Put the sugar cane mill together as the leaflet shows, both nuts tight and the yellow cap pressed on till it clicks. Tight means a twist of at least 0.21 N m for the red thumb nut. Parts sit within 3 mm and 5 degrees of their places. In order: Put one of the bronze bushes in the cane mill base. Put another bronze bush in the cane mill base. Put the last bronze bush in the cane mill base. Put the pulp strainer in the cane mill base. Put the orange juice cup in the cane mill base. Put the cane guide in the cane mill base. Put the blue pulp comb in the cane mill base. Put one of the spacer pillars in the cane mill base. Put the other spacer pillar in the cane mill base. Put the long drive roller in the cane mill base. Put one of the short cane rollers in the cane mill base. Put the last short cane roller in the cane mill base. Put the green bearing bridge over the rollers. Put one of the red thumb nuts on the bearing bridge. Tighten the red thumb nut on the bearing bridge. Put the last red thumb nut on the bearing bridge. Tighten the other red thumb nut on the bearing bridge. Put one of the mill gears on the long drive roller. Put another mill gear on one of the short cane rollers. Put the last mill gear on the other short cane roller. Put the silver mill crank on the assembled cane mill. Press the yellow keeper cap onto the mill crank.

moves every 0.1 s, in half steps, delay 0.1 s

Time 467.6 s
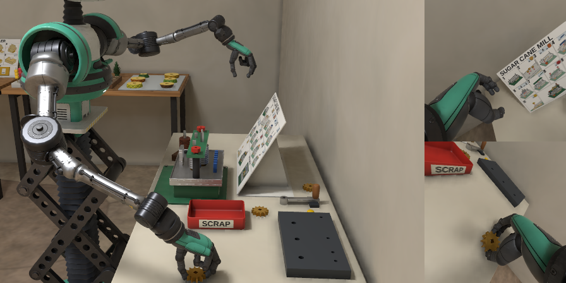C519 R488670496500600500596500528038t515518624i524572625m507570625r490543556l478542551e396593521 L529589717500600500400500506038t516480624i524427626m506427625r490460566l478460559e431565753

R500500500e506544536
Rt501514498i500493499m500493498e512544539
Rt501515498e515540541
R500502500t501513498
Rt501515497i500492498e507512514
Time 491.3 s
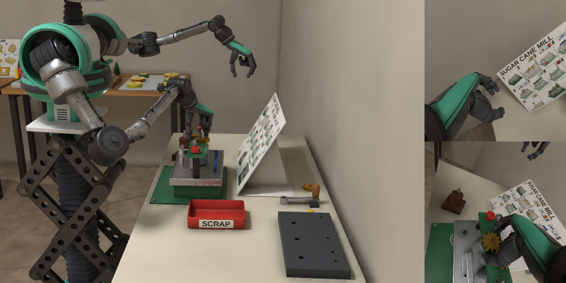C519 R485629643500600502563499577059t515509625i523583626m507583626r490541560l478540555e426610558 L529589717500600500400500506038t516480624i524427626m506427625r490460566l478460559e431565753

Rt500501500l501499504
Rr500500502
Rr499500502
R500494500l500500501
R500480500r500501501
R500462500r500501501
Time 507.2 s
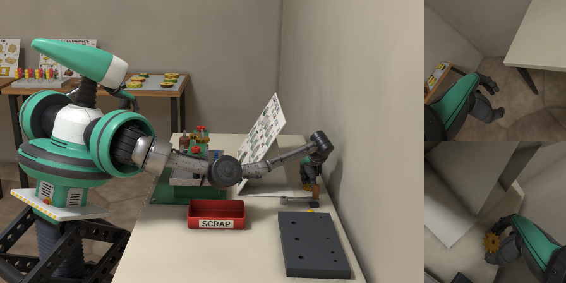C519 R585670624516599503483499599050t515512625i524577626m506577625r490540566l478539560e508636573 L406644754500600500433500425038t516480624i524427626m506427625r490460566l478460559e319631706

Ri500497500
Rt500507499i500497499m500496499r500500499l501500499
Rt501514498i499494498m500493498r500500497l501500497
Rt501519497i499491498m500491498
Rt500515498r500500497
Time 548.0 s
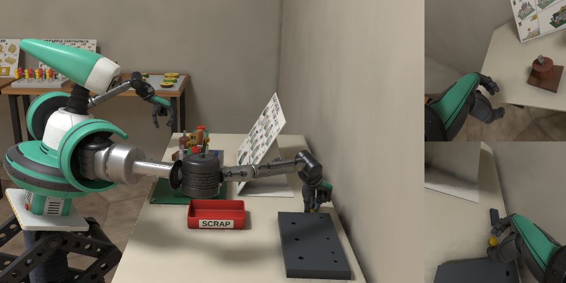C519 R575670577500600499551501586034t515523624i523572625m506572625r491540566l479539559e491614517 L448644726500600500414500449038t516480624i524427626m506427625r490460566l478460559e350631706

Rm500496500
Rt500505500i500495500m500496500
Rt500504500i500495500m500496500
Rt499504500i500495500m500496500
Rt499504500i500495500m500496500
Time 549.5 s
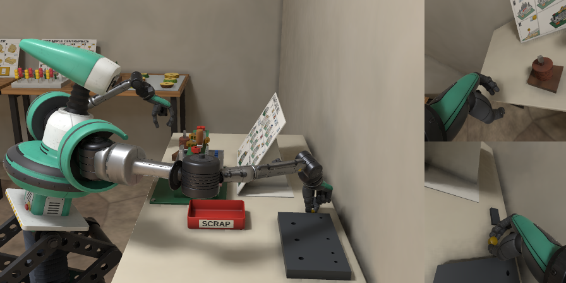C519 R575670576500600499551500586014t515532624i524561626m506562625r490540563l479539557e491614516 L448644726500600500414500449038t516480624i524427626m506427625r490460566l478460559e350630706

Rm500497499r500500497
Rt501509497r500501497l500500498
hold
R500486500r500501497l500500498
R500460500
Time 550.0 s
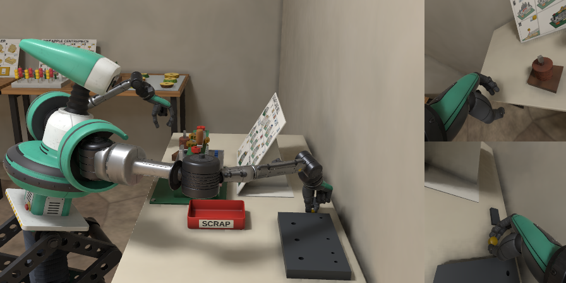C519 R575670576500600499551501586014t515532624i524560625m506562625r490541559l479540553e491614516 L448644726500600500414500449038t516480624i524427626m506427625r490460566l478460559e350631706

R500426500
R498400499t502509498r500501499l500501499e497460497
R498386499
R498380499
R499382502i498494498r499502499l500501499
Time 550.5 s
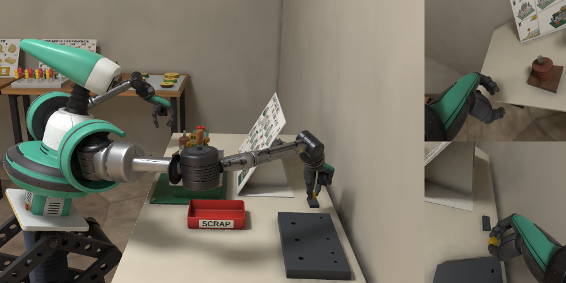C519 R575652576500600500551500586014t515532624i524560625m506562625r490542556l478541552e491607516 L448644726500600500414500449038t516480624i524427626m506427625r490460566l478460559e350631706

R497382500
R497384500t502510498i498493498m500496499
R497382500t502510497
R493390505e499448543 Le502500501
R484402510500498500500t501511497e496452533
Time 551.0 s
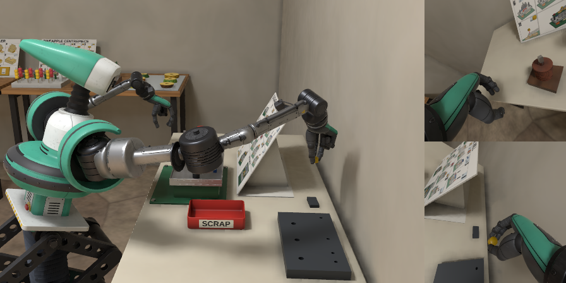C519 R575623576500600500552500586014t515531624i523560626m506561625r489543556l478542551e492598522 L448644726500600500414500449038t516480624i524427626m506427625r490460566l478460559e350631706

R469418519t501512497i499492497m500496498e493460515
R453436529500496503500
R437458539500496503500
R423474550502494501500
R411488559502494501500
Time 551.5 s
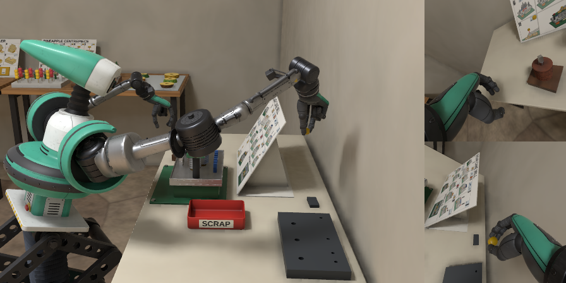C519 R567604582499600500550500587014t515531624i524559625m507561625r489543556l478542551e490589524 L448644726500600500414500449038t516480624i524427626m506427625r490460566l478460559e350631706

R404496564500492503500e488498467
R403498565500492503500
R403500565502492501500
R401500564503492503500
R402500562502494504500
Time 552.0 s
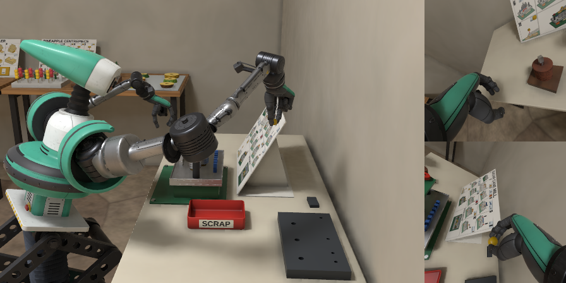C519 R544603598499600500544500590014t515532624i524559625m507561625r489543556l478542551e487589516 L448644726500600500414500449038t516480624i524427626m506427625r490460566l478460559e350631706

R403498565502494504500e496488502
R401500567502492501500
R400500565502492501500
R401500564500492503500
R404500564502492504500e502480530
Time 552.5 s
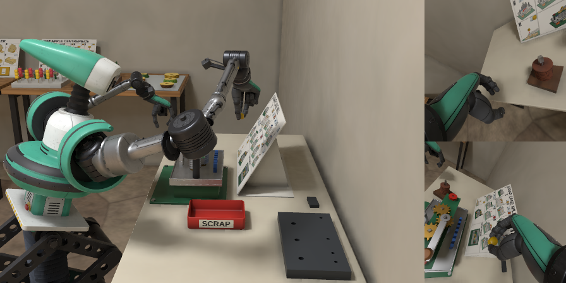C519 R519603615498600502539499592014t515532624i524559625m507561625r489543556l478542551e487587517 L448644726500600500414500449038t516480624i524427626m506427625r490460566l478460559e350630706

R404500564503492503500e500478531
R408506562502494501500e500480531
R420518553502494501500e503488531
R443538538t503513497e504496521
R472554518
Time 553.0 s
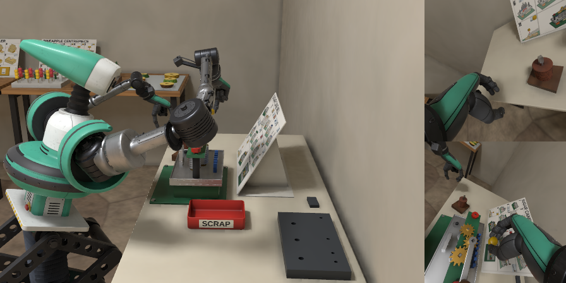C519 R497604630496600502533499594014t515532624i524559625m507561625r489543556l478542551e487582525 L448644726500600500414500449038t516480624i524427626m506427625r490460566l478460559e350631706

R493554505
R501538498
R500520500
hold
R498502499
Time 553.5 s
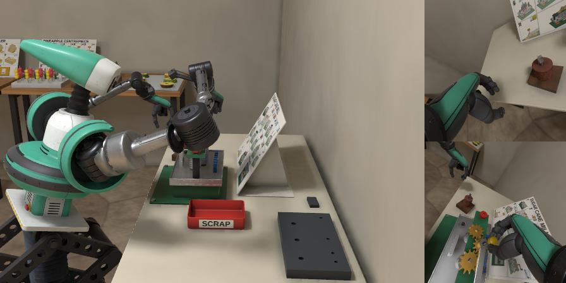C519 R493615633495600503533499594014t516532625i524560625m507561625r489543556l478542551e488585525 L448644726500600500414500449038t516480624i524427626m506427625r490460566l478460559e350631706

hold
hold
Rt501512496
hold
hold
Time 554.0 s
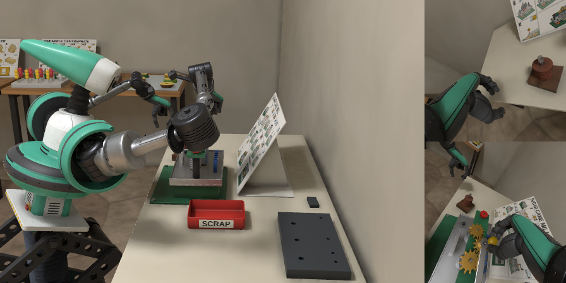C519 R493615633495600503533499594014t516532625i524560625m507561625r489543556l478542551e488585525 L448644726500600500414500449038t516480624i524427626m506427625r490460566l478460559e350631706

R494504501498500499500
R489508501
R486512501498500499500
R490514500498500499500
R496512499
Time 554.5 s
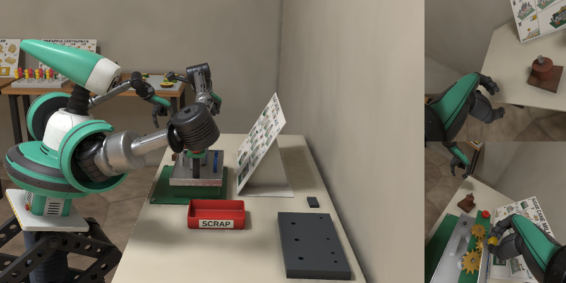C519 R491616633496600502533499594013t515532624i524560625m507561625r489543556l478542551e489585525 L448644726500600500414500449038t516480624i524427626m506427625r490460566l478460559e350631706

R500508500
R500504500
R499502502
hold
R498500499
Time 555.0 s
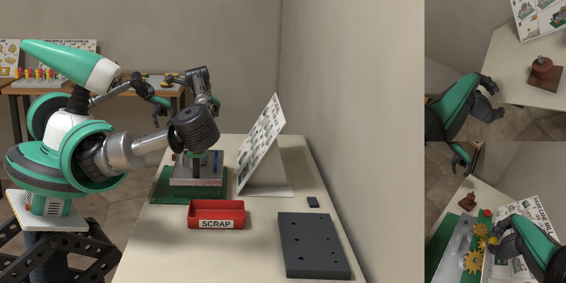C519 R491619633497600502533500595013t515532624i524560625m507561625r489543556l478542551e489586525 L448644726500600500414500449038t516480624i524427626m506427625r490460566l478460559e350631706

R500500497
R501502498
R501504498
R500506500
hold
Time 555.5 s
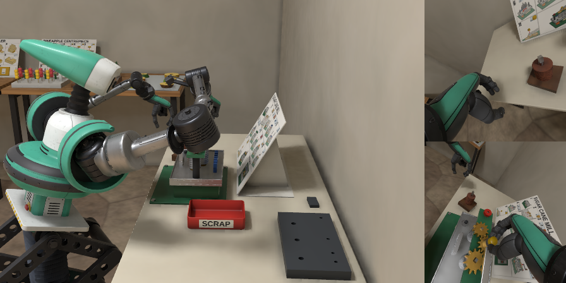C519 R491619633497600502533500595013t515532624i524560625m507561625r489543556l478542551e489586525 L448644726500600500414500449038t516480624i524427626m506427625r490460566l478460559e350631706

R500502500
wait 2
R500502500t502519494i498488496m499493498r500500501
R500504500t503524491i497486495m499491496
R500506500
R500506500t503525490i497485494m500490496
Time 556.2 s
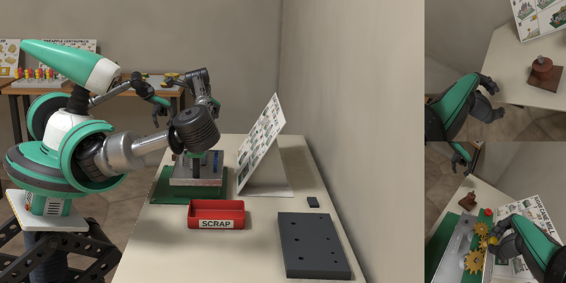C519 R491620633497600502533500595012t515532624i524559625m506560625r490543556l478542551e489586525 L448644726500600500414500449038t516480624i524427626m506427625r490460566l478460559e350631706

R500506500r500500499
R500508500
R500510500
R500512500
R500514500
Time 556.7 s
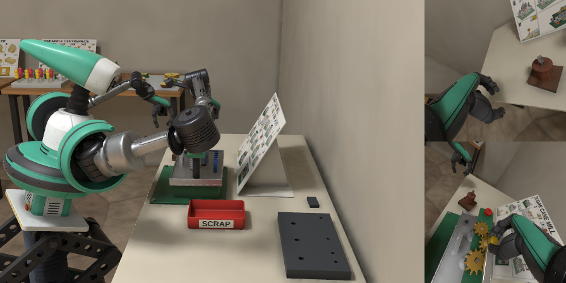C519 R491621633497600502533499594011t515533624i525559625m506560625r490543556l478542551e489587525 L447644726500600500414500449038t516480624i524427626m506427625r490460566l478460559e350631706

R500516500
hold
hold
hold
R500510500
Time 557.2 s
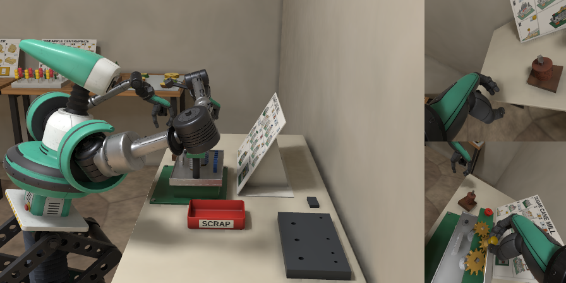C519 R491621633497600502533499594011t515533624i525559625m506560624r490543556l478542551e489587525 L447644726500600500414500449038t516480624i524427626m506427625r490460566l478460559e350631706

R500504500e498496499
R500498500e497492500
R500494500
hold
Rt503522492i496486495m499492497
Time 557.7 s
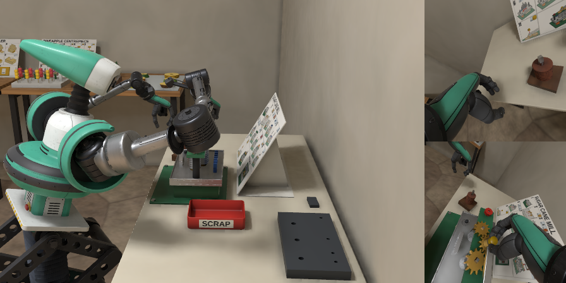C519 R491621633497600501533500595011t515533624i525559625m506560625r490543556l478542551e489586525 L448644726500600500414500449038t516480624i524427626m506427625r490460566l478460559e350630706

Rt503525491i496485494m499491496
hold
hold
Rt503522492i497486495m500492497
Rt501510497i499494498m500496499
Rt500499500i500501500m500501500
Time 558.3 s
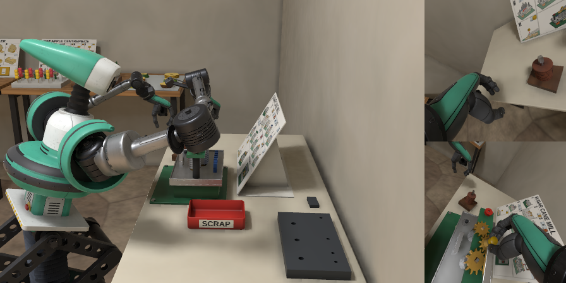C519 R491621633497600502533500595012t515533624i524559625m506560625r490543556l478542551e489586525 L448644726500600500414500449038t516480624i524427626m506427625r490460566l478460559e350630706

Rt500499500
Rt500499500i500502500m500502500
Rt500499500i500502500m500502500
Rt500497500i500504500m500504500
Rt500491500i500510500m500509500r500498504l501499504
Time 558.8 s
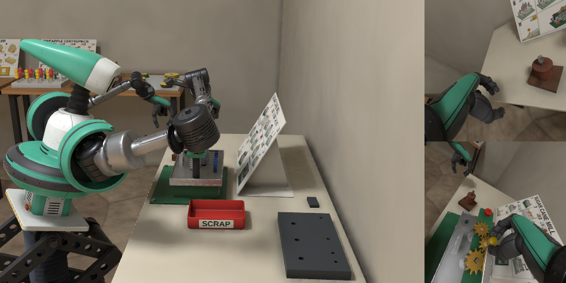C519 R491620633497600502533499595018t515529625i524562626m506563625r490543556l478542551e489586525 L448644726500600500414500449038t516480624i524427626m506427625r490460566l478460559e350630706

Rr500499503l500499503
Rt500495500i500506500r500498507l501498506
Rm501502500r500500504l500499503
Rr500500504
Rr500500502l500500502
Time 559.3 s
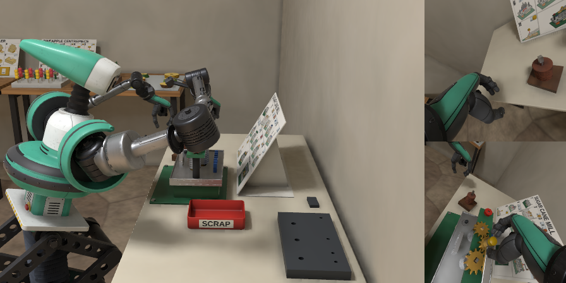C519 R491620633497600502533500595035t515522625i524571626m506572625r490541562l478540556e489586525 L448644726500600500414500449038t516480624i524427626m506427625r490460566l478460559e350630706

Rr500500502
Rr500500502
Rr500500502l501500502
Rr500499501
R500490500r500499501
R500478500
R498462499
R498450499
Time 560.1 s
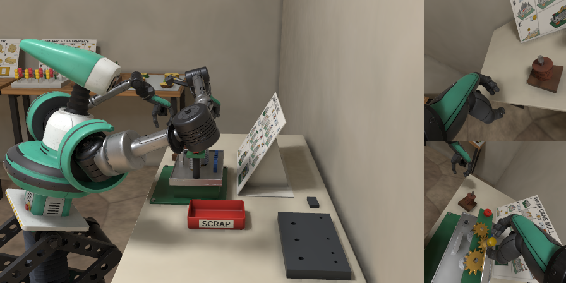C519 R491619633497600502533500595035t515522625i524571626m507572625r490540566l479539559e489585525 L448644726500600500414500449038t516480624i524427626m506427625r490460566l478460559e350630706

R498442499
R498440499e491476508
R498454499
hold
R500496500
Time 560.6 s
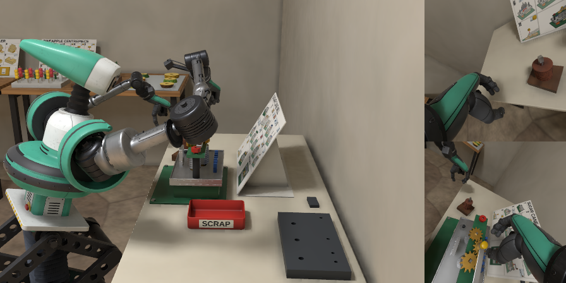C519 R491606633497600502533499594035t515522625i524571626m507572625r490540566l479539559e487581527 L448644726500600500414500449038t516480624i524427626m506427625r490460566l478460559e350630706

hold
hold
hold
R498466493
R495438481
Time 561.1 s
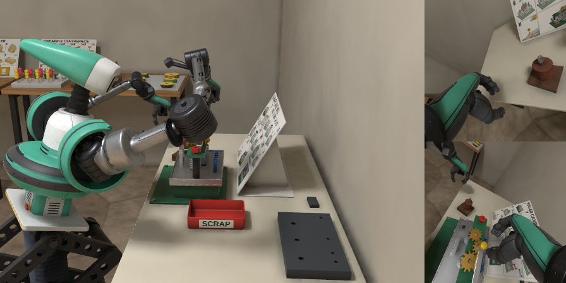C519 R491605633497600501533500594035t515522625i524571626m507572625r490540566l479539559e487581527 L448644726500600500414500449038t516480624i524427626m506427625r490460566l478460559e350630706

R487448453501500498500
R480486424
R479512403e483528414
R477520396498500499500e476534406
R477524396
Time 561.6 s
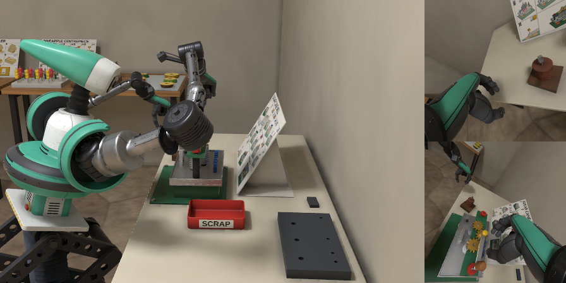C519 R487599617498600502533499594035t515522625i524571626m507572625r490540566l479539559e484582517 L448644726500600500414500449038t516480624i524427626m506427625r490460566l478460559e350631706

R474522396
R474524396497500500500
R474524396
R474524396498500499500
R474524396498498499500
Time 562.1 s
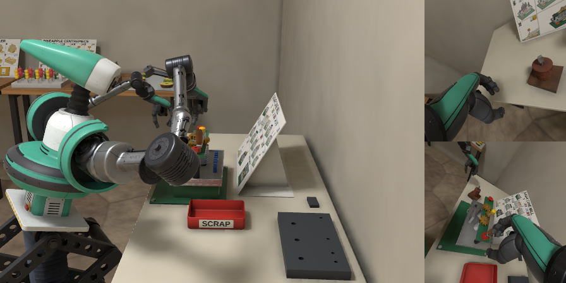C519 R480604592499600502533499594035t515522625i524571626m507572625r490540566l479539559e476595495 L448644726500600500414500449038t516480624i524427626m506427625r490460566l478460559e350631706

R475524394
R475524394496500499500
R477522396
R476522403
R484514438
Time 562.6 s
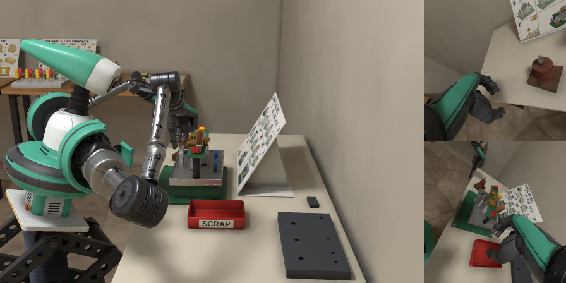C519 R474610566500600501533499594035t515522625i524571626m507572625r490540566l479539559e459613479 L448644726500600500414500449038t516480624i524427626m506427625r490460566l478460559e350631706

R493506474
R500500497
hold
hold
hold
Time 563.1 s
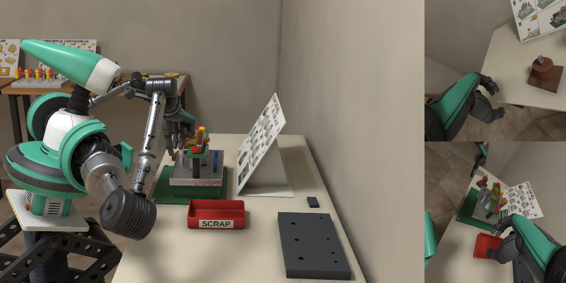C519 R473612560500600500533500594035t515522625i524571626m507572625r490540566l479539559e453619476 L448644726500600500414500449038t516480624i524427626m506427625r490460566l478460559e350631706

hold
hold
hold
hold
hold
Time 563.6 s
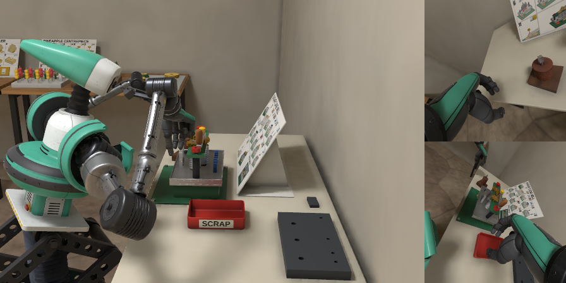C519 R472612560500600500533500594035t515522625i524571626m507572625r490540566l479539559e453619476 L448644726500600500414500449038t516480624i524427626m506427625r490460566l478460559e350631706

hold
hold
hold
hold
hold
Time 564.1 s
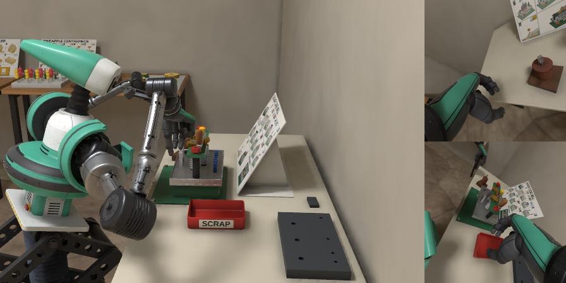C519 R472612560500600500533500594035t515522625i524571626m507572625r490540566l479539559e453619476 L448644726500600500414500449038t516480624i524427626m506427625r490460566l478460559e350631706

done
